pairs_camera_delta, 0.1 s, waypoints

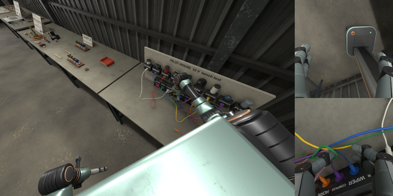R 226 7 846, 0 59 81, -42 -73 54, 31, tips 0 -25 146, 12 23 146, -12 23 146. L -302 413 524, 1 59 80, 93 -29 20, 126, tips 0 75 145, 12 -74 147, -12 -74 147. Base. Head -26 53. Camera 798, 0 -60 -80

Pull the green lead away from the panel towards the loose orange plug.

R: position x=+7 y=+4 z=-6 rotation rx=-0.1 ry=+0.2 rz=+0.2 grip=-1 thumb thumb_x=+0 thumb_y=+0 thumb_z=+0 index index_x=+0 index_y=+0 index_z=+0 middle middle_x=+0 middle_y=+0 middle_z=+0 | L: position x=+1 y=+0 z=+0 rotation rx=-0.3 ry=-0.1 rz=-0.1 | base forward=+0 left=+0 turn_left=+0.0 | head pan=+0.3 tilt=-0.1
